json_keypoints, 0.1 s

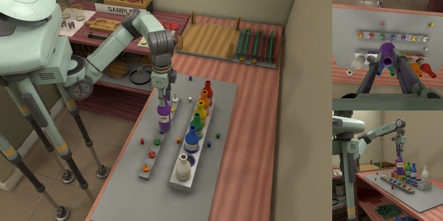R 586 -197 284, 0 1 -100, 35 94 0, 24. Base. Camera 554 -883 981, 4 67 -74, 99 -10 -4
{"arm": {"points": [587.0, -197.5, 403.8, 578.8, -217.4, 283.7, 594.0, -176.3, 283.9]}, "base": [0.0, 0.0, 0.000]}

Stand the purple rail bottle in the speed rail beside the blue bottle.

{"arm": {"points": [594.3, -251.5, 396.9, 590.7, -260.9, 276.9, 598.0, -242.0, 276.9]}, "base": [-0.1, 0.0, 0.000]}
